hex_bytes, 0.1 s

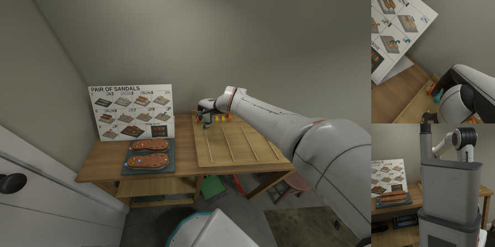R 96 497 486, -4 100 5, -26 -6 96, 29, tips 21 31 177, 21 102 178, 9 62 105, -14 57 94, -30 56 85. Base. Head 43 46. Camera 1386, 0 72 69, 100 0 0

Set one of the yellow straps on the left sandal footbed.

7098988098097F0872C96800800800800800800800800800800800800800800800800800800800800
